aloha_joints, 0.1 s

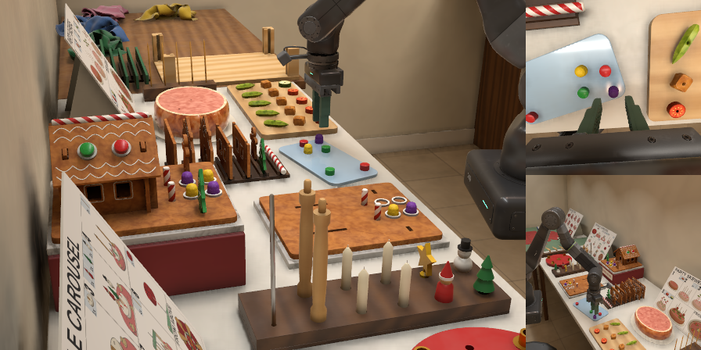R joints 19 40 94 0 46 -36, 478 -215 66, 0 1 -100, 28 -96 0, 34. Torso joints 435. Base. Camera 562 1266 580, 3 -91 -40, -100 -3 0
[0.338, 0.703, 1.633, 0.007, 0.806, -0.629, 0.31, 0.435, 0.000, 0.000, 0.000]

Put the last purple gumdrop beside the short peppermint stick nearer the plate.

[0.334, 0.737, 1.639, 0.002, 0.764, -0.622, 0.31, 0.435, 0.000, 0.000, 0.000]
